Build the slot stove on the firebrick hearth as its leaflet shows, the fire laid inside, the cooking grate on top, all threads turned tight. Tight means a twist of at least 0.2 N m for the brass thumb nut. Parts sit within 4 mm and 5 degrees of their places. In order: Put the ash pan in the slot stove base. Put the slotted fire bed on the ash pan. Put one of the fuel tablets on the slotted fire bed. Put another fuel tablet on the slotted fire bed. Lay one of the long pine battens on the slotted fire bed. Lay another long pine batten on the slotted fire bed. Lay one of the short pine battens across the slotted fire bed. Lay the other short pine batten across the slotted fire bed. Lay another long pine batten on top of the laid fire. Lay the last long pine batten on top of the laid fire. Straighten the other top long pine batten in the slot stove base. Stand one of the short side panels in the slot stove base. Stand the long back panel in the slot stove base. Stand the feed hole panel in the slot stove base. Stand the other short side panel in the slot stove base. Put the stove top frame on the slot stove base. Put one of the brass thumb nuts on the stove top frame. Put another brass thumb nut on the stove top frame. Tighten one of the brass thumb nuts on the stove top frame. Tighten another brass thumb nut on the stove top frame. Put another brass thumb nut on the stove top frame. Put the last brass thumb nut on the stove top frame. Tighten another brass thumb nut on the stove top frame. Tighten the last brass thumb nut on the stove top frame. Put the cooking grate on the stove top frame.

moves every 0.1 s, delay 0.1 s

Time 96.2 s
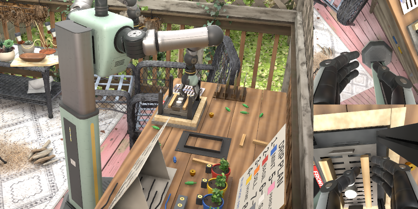C528 R547754754500600500596500472024t500479644i523519646m500520646r477519646e564643694 L468712822500600500558500418028t500524645i523478647m500478647r477478647e406614853

R513474487500508500500t500500501
R527485473500515500500m500499499
R536497462500520500500t500498500i500502500m500501499r500503500
R540502459500522500500e496505457
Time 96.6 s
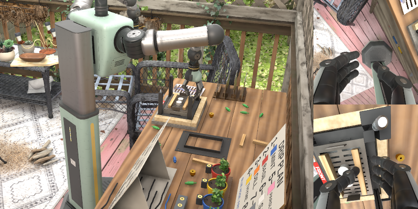C528 R555746747500600500591500458025t500478645i523519646m500521647r477519646e564641679 L468712822500600500558500418028t500524645i523478647m500478647r477478647e406614853

R541503460500522500500m500501500e494504463
R539503461500522500500t500499500
R539503460499523500500
R539502461499522499500
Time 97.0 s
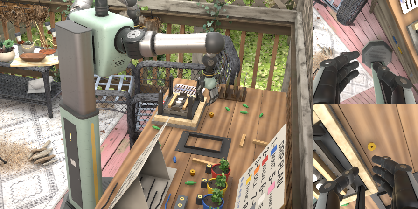C528 R571748731499600500574501433028t500476645i523521646m500522646r477522646e561643666 L468712822500600500558500418028t500524645i523478647m500478647r477478647e406614853

R540502461500522499500i500501500
R538502462500522499500
R538503461500522500500
R539503461500522500500
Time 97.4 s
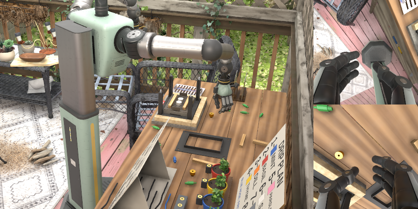C528 R589749714499600500548501412028t500476645i523522646m500522646r477522646e558647655 L468712822500600500558500418028t500524645i523478647m500478647r477478647e406614853

R538502462499522499500
R538502463499522499500
R538502462500522499500
R538502462500522499500
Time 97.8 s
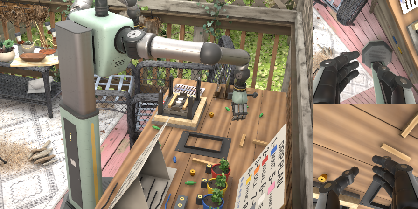C528 R606751697499600500516500401028t500476645i523522646m500522646r477522646e557649652 L468712822500600500558500418028t500524645i523478647m500478647r477478647e406614853

R539502461500522500500
R538502462500522500500
R535502466499520499500
R530501471499517499500
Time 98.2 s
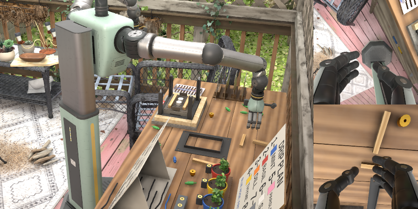C528 R624753680498600501483501402028t500476645i523522646m500522646r477522646e559652658 L468712822500600500558500418028t500524645i523478647m500478647r477478647e406614853

R525501475499515499500
R519502479499512499500
R513500486500508499500e504528539
R507498493e502520526
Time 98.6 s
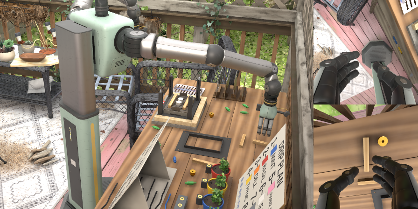C528 R635754669498600500461500408028t500476645i523522646m500522646r477522646e564660674 L468712822500600500558500418028t500524645i523478647m500478647r477478647e406614853

hold
hold
hold
hold
